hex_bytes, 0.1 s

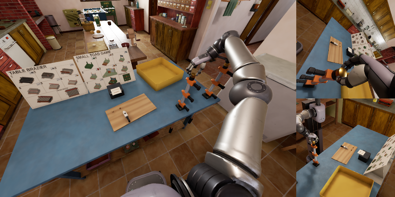R 260 333 479, 0 100 0, -100 0 7, 24, tips 13 21 105, 20 57 105, 5 58 105, -8 33 54. Base. Head -15 49. Camera 658, 0 75 66, 100 0 0

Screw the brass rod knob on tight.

8008008007F77FBA19E4A8008008008008008008008008008008007EE800800800800800
